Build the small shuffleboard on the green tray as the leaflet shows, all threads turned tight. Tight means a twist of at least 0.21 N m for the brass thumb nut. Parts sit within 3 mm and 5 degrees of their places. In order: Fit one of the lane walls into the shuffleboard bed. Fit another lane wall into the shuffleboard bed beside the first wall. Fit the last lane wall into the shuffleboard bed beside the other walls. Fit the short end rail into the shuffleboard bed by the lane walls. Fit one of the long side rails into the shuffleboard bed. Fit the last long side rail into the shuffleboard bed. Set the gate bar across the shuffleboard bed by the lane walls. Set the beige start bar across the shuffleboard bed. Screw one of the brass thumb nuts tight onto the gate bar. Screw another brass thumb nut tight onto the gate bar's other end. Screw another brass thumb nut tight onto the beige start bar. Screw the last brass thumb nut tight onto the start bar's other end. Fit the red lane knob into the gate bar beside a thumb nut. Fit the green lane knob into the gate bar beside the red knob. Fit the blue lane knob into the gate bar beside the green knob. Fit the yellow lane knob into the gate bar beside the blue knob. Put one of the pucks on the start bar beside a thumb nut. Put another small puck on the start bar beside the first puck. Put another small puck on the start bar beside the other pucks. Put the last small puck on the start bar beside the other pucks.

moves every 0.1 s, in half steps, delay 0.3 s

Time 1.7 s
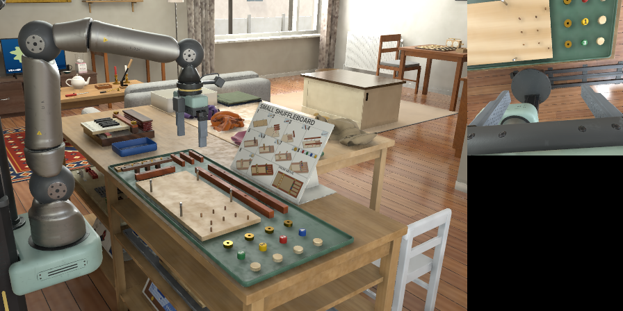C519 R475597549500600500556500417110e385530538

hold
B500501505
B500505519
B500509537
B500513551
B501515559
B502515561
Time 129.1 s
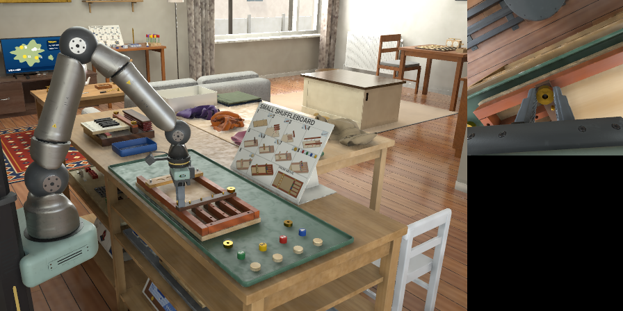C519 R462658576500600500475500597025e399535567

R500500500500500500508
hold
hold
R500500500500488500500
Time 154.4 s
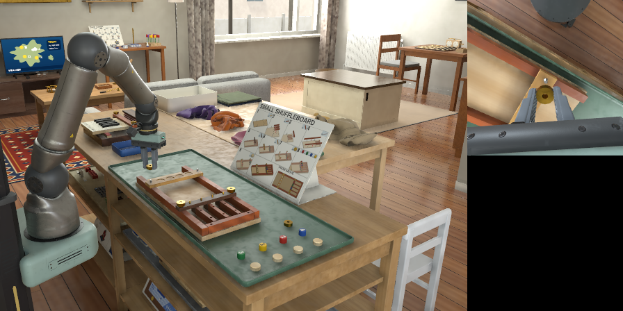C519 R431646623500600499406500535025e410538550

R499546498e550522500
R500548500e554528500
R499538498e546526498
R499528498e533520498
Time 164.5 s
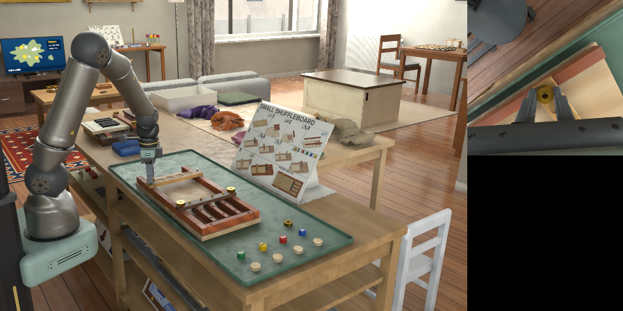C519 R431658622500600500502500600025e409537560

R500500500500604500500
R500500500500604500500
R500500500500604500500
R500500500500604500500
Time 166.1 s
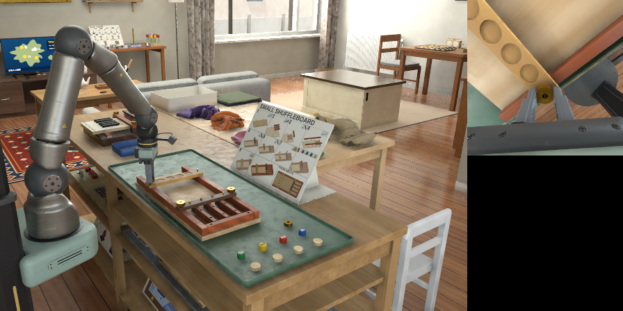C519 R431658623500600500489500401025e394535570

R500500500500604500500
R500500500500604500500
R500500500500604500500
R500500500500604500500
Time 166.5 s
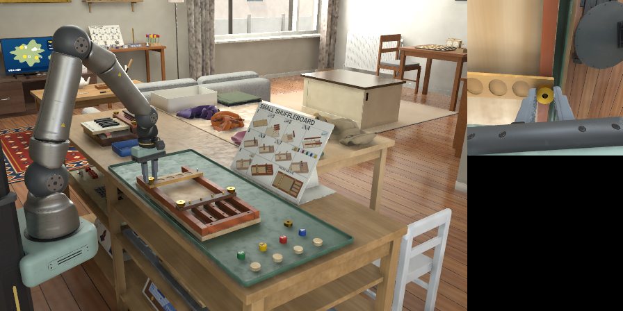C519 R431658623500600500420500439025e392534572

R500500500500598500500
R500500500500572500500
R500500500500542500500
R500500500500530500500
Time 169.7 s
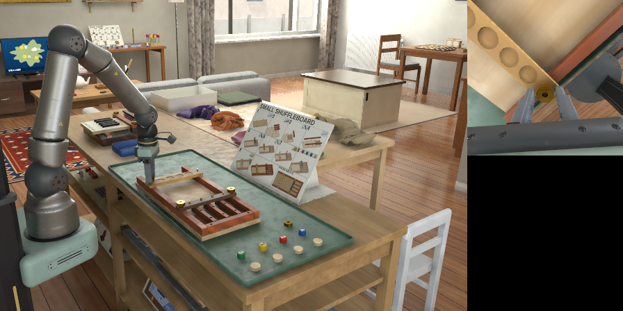C519 R431657622501600500500500400033e389534574

R500500500500398500500
R500500500500398500500
R500500500500400500500
R498500501500400500500
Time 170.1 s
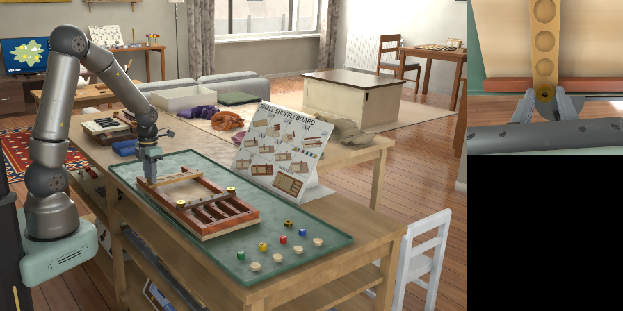C519 R431657623500600500571500429033e390534573

R500500500500398500500
R500500500500398500500
R500500500500400500500
R500500500500400500500
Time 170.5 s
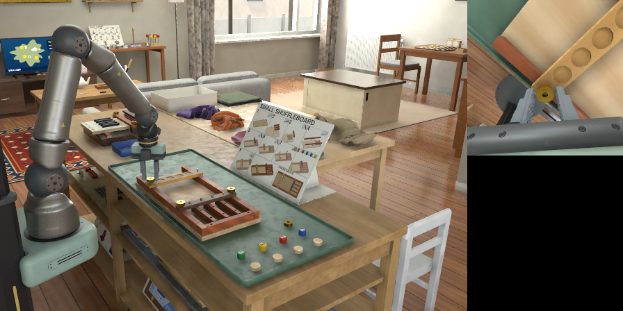C519 R431657623500600500600500500033e392534571

R500500500500398500500
R500502500500398500500
R500502500500400500500
R500502500500400500500
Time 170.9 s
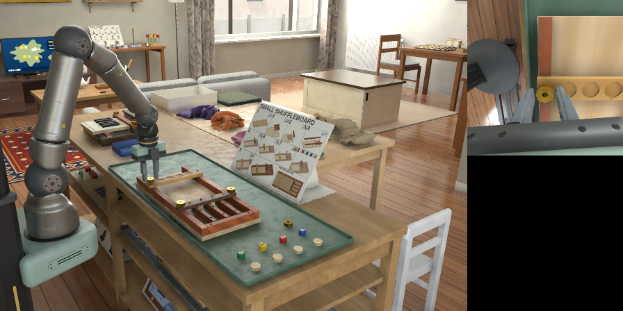C519 R431657623500600500571500571033e394534570

R499502498500400500500
R499502498500400500500
R500502500500400500500
R500502500500398500500
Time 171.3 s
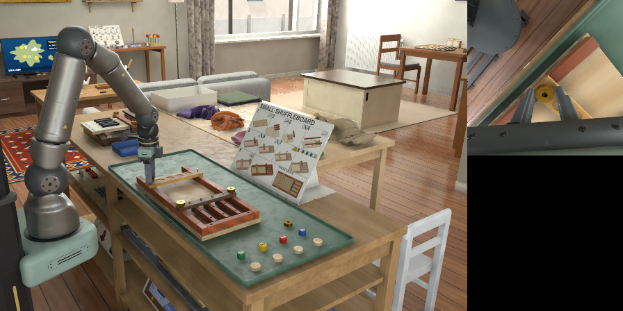C519 R431657623500600500500500600033e396535569

R500502500500422500500
R500500500500464500500
hold
hold
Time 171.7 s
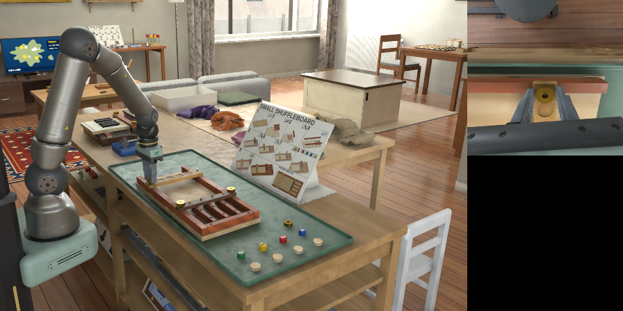C519 R431658622500600500431500573033e399535567

hold
R500500500500502500467
hold
hold
hold
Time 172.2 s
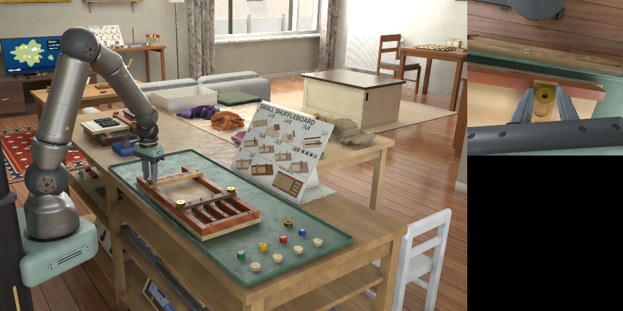C519 R431658622500600499425500566033e399535567

R500500500500524500500
R500500500500566500500
R500502500500594500500
R500502500500604500500
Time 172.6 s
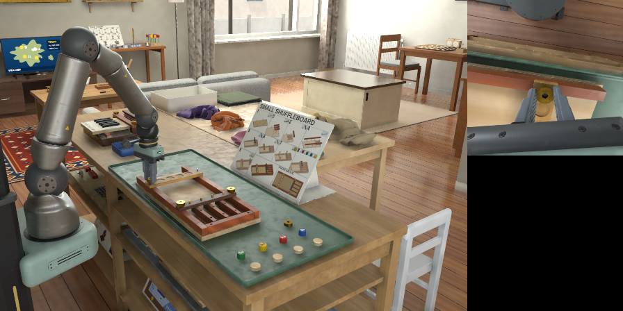C519 R431658622500600500427500569025e399535567

R500502500500604500500
R500502500500604500500
R500502500500606500500
R500502500500604500500
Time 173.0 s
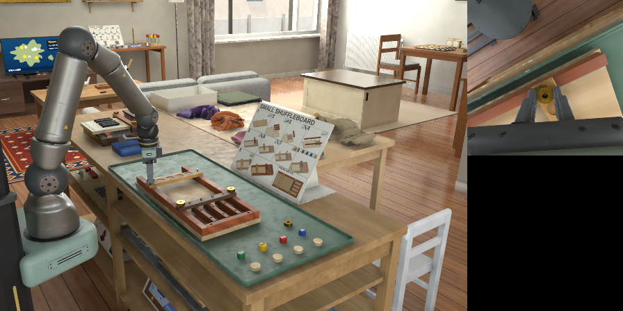C519 R431658622500600500490500599025e397535568

R500502500500604500500
R500502500500604500500
R500502500500604500500
R500502500500604500500
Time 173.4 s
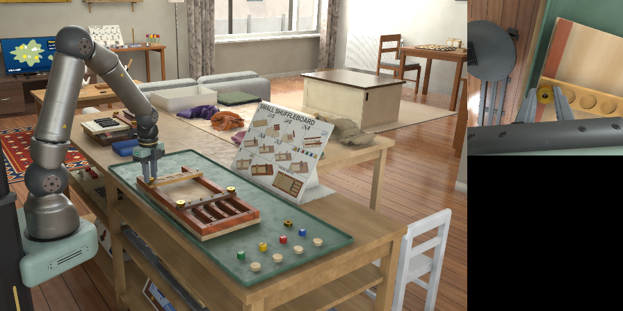C519 R431658623500600500565500576025e395535570

R500502500500604500500
R500502500500604500500
R500502500500604500500
R500502500500604500500
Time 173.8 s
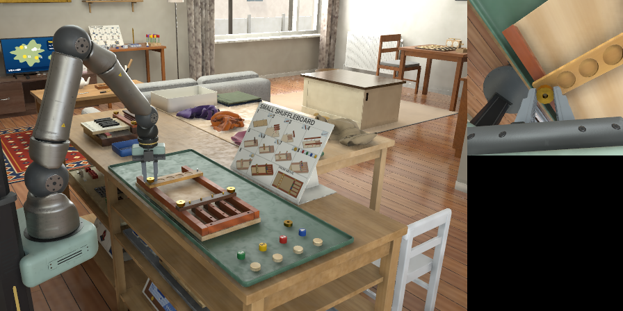C519 R431658623500600500600500505025e393534572

R500502500500604500500
R500502500500604500500
R500502500500604500500
R500502500500604500500
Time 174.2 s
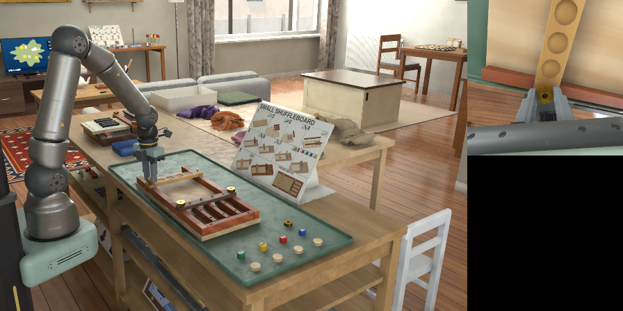C519 R431658623500600500573500431025e391534573

R500502500500604500500
R500502500500604500500
R500502500500604500500
R500502500500604500500
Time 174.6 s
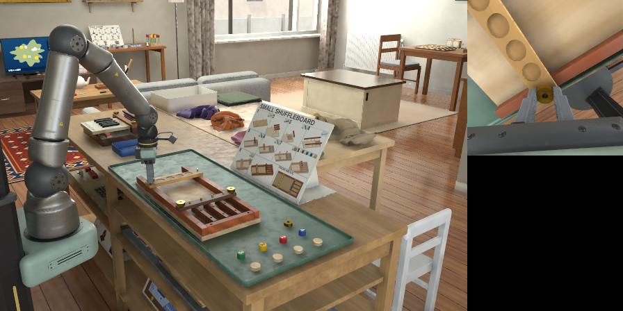C519 R431658622500600500501500400025e389534575

R500502500500604500500
R500502500500604500500
R500502500500604500500
R500502500500604500500
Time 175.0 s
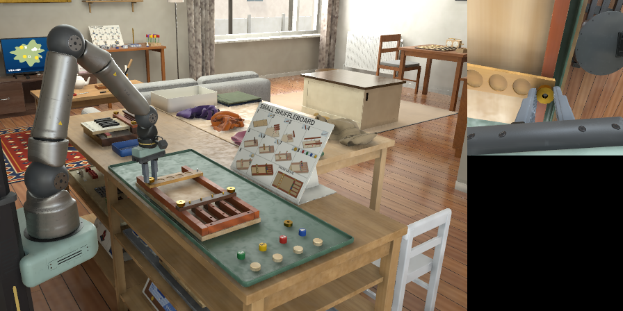C519 R431658622500600500428500430025e387535576

R500502500500606500500
R500502500500604500500
R500502500500588500500
R500502500500562500500
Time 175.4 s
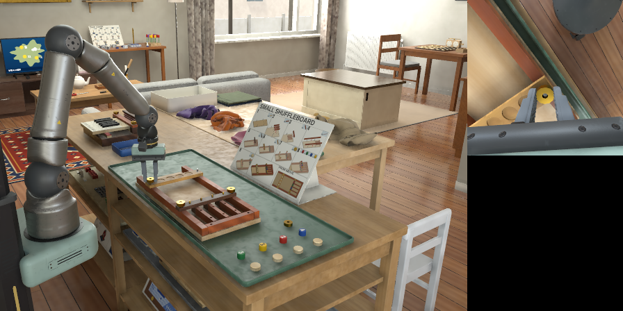C519 R431658622500600500400500504025e385535578

R500502500500544500500
R500502500500538500500e490502510
R500502500500538500500e470508530
R500502500500534500500e456512542
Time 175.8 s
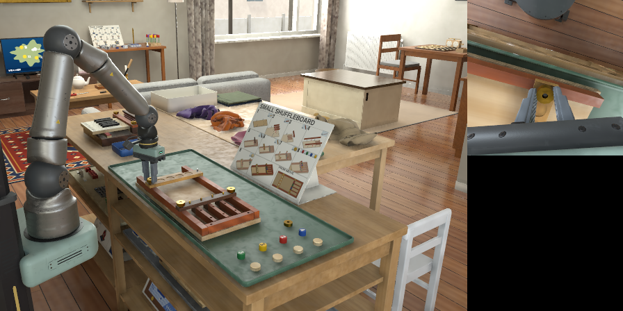C519 R431658622500600500420500559025e383535580

R500502500500520500500
hold
hold
R500502500500498500510
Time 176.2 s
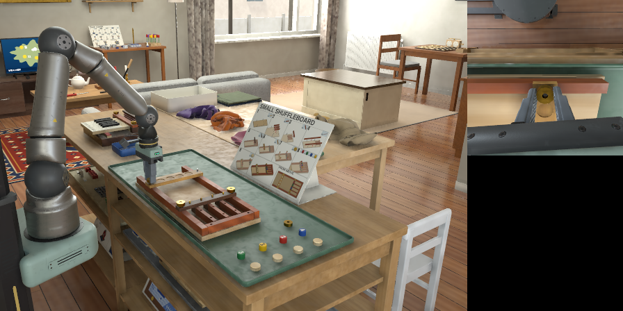C519 R431658622500600500438500579025e377537585

R500502500500498500508
hold
hold
R500500500500490500500e494502505
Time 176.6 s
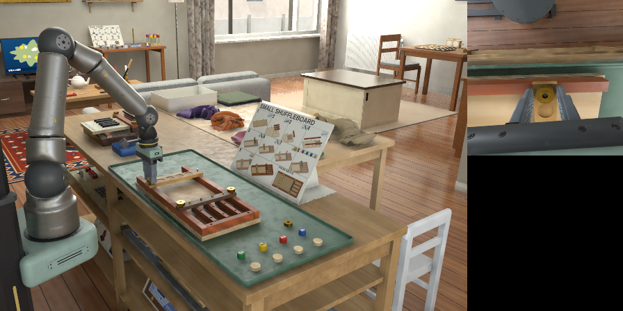C519 R431658622500600500439500579033e376537586

R500498500500452500500e494500505
R500498500500416500500
R500498500500402500500
R500498500500398500500
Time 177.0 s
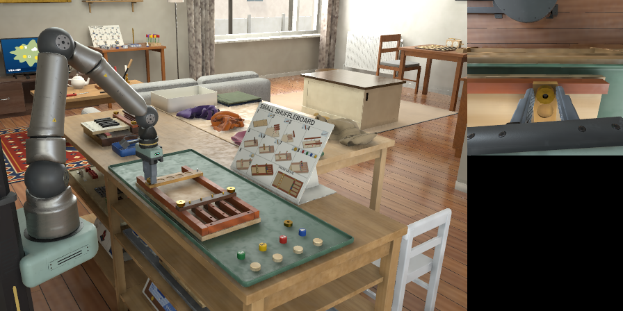C519 R431658622500600500432500574033e376537587

R501498502500398500500
R503498500500398500500
R500498500500400500500
R499498498501400502500
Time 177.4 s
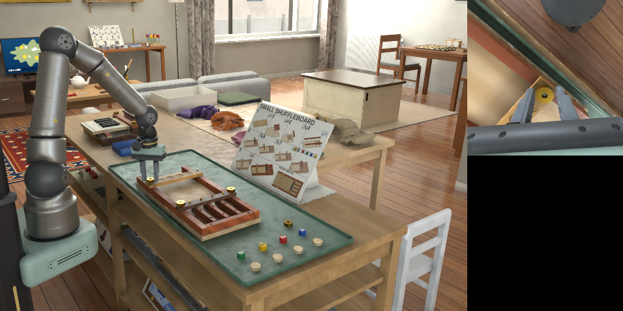C519 R431658622500600499400500507033e378536584

R500498500501400502500
R500498500500398500500
R500498500500398500500
R500498500500400500500
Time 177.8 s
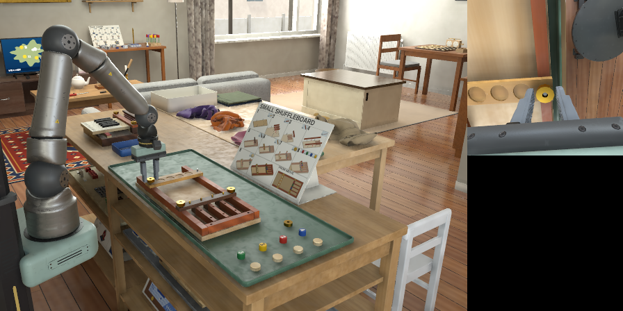C519 R431657622500600500424500434033e382535581

R500500500500400500500
R500500500500400500500
R500500500500400500500
R500500500500400500500
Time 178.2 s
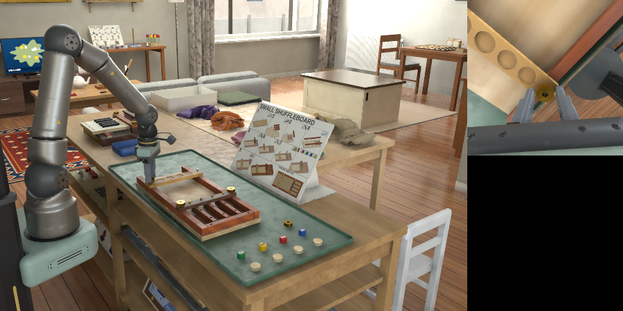C519 R431657623500600500493500400033e384534578

R500500500500400500500
R500500500500398500500
R500500500500398500500
R500500500500400500500
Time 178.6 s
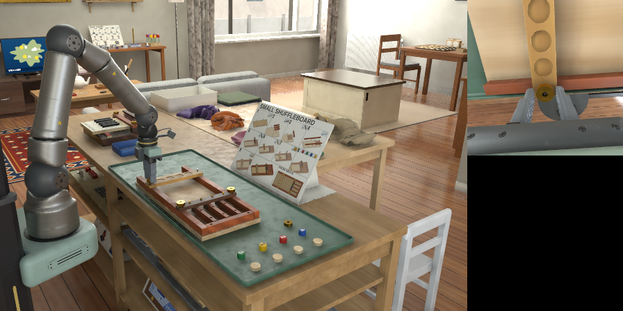C519 R431657622500600500565500424033e386534576

R500500500500400500500
R500500500500398500500
R500500500500398500500
R500500500500398500500
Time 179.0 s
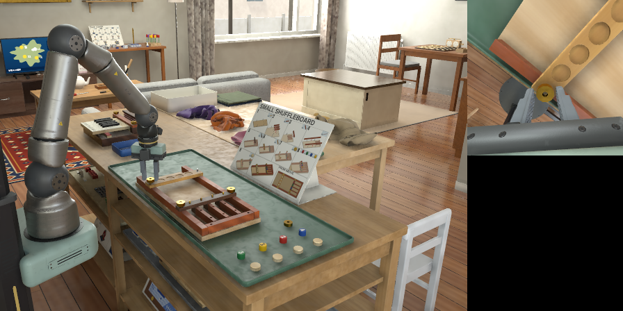C519 R431657622500600500600500493033e388534575

R500500500500398500500
R500502500500400500500
R500502500500400500500
R500502500500400500500
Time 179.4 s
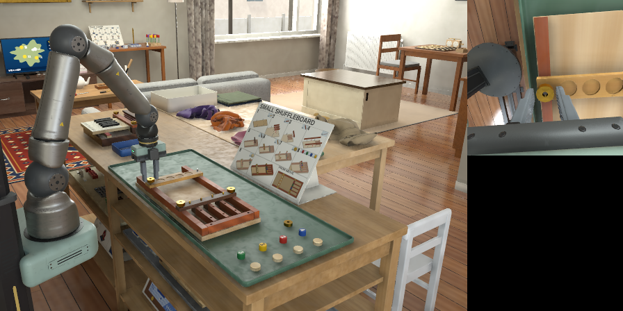C519 R431657622500600500575500566033e390534573

R500502500500398500500
R500502500500398500500
R500502500500400500500
R500502500501410502500
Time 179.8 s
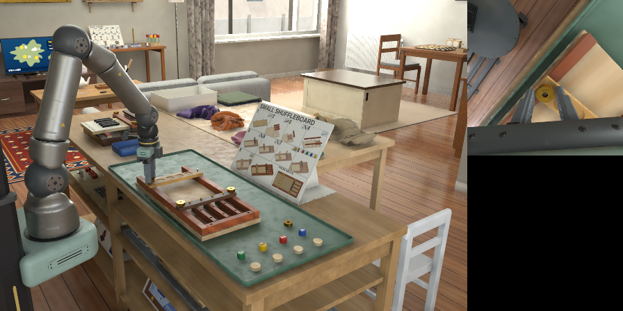C519 R431657623500600500507500600033e392534572

R500502500501446502500
hold
hold
R500500500500500500467
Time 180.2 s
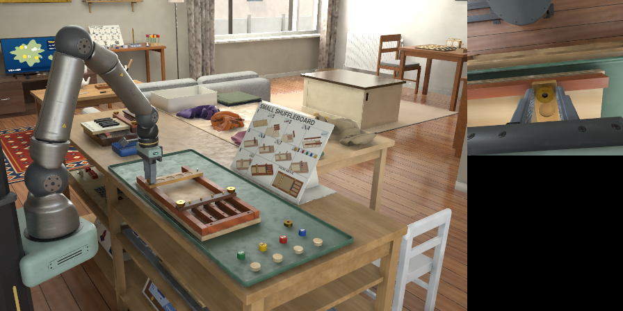C519 R431658623499600500441500581033e394535571

hold
hold
hold
R500500500500502500500
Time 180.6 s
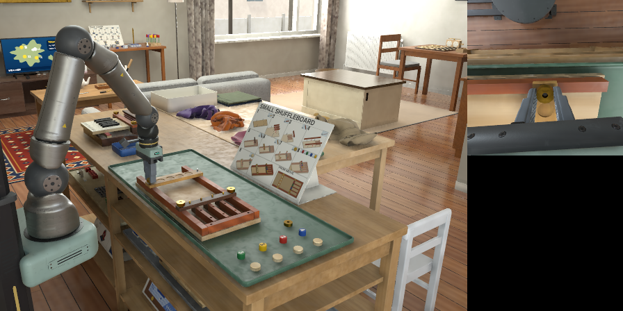C519 R431658623499600500438500579025e395535571

R500500500500530500500
R500500500500572500500
R500500500500596500500
R500500500500602500500
R500500500500604500500
